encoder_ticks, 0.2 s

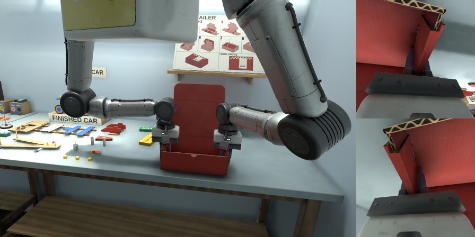R joints 14 31 -59 105 28 -86 28, 323 -143 34, 1 -1 -100, -50 86 -1, 9. L joints -4 18 -56 112 7 -94 89, 210 52 36, 1 0 -100, -50 86 -1, 9. Torso joints 521. Base. Camera -369 -449 395, 76 59 -28, 62 -78 4
2210,2405,1375,3246,2361,1072,2364,9,2005,2258,1410,3321,2124,979,3055,9,521,0,0,2048

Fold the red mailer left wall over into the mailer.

2210,2406,1377,3247,2367,1075,2361,9,2006,2257,1410,3316,2125,979,3055,9,521,0,0,2048
